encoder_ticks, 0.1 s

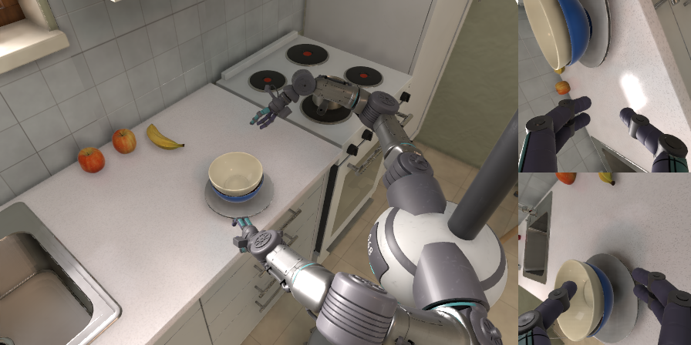R joints 104 91 92 88 -73 -60 126, 369 -432 155, 72 25 -64, -37 -65 -67, 44, tips 0 -28 96, 8 27 97, -8 28 97. L joints 129 9 45 99 62 4 -127, 396 -83 122, 45 -66 -60, -5 66 -75, 23, tips 0 18 96, 8 -16 96, -8 -16 96. Torso joints 328. Camera 324 386 812, 3 -69 -72, -100 -4 -1
3233,3079,3099,3052,1223,1362,3486,44,0,-28,96,8,27,97,-8,28,97,3513,2149,2562,3178,2754,2096,604,23,0,18,96,8,-16,96,-8,-16,96,328

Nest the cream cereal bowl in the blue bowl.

3263,3067,3117,2930,1259,1281,3387,45,0,-29,96,8,27,97,-8,28,97,3513,2149,2562,3178,2754,2096,604,23,0,18,96,8,-16,96,-8,-16,96,328
